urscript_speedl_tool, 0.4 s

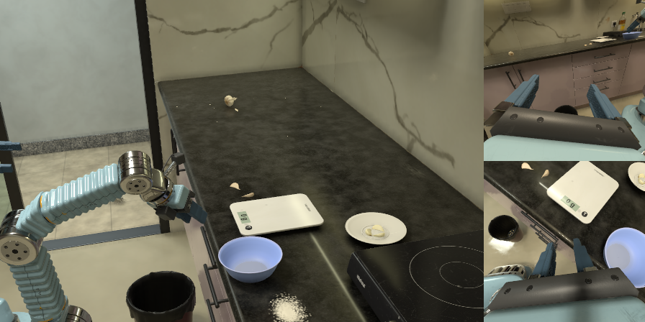R -139 687 1167, 47 76 45, 84 -23 -49, 36. L -768 729 1653, 100 7 4, 2 31 -95, 94. Camera 773, -2 42 91, 100 4 0

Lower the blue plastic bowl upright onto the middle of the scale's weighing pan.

speedl(in_tool([-0.071, 0.142, -0.007, -0.48, -0.41, 0.05]), a=5) # right
rq_move(157) # right
speedl(in_tool([0.000, 0.000, 0.000, 0.00, 0.00, 0.00]), a=5) # left
rq_move(0) # left
